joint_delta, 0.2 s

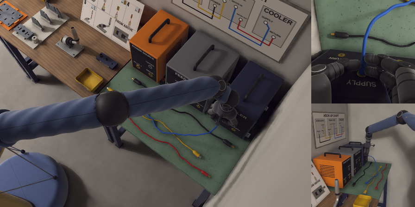R joints -38 116 -18 50 -42 50 10, 530 -1149 952, 10 -4 -99, 31 95 -1, 6, tips 0 -16 158, 15 11 161, -15 14 161. Torso joints 639. Base. Camera -110 -1013 2281, 43 13 -90, 28 -96 -1

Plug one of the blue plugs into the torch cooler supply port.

R497500501497501502500513t500490501i500512499m500509499 B500500500
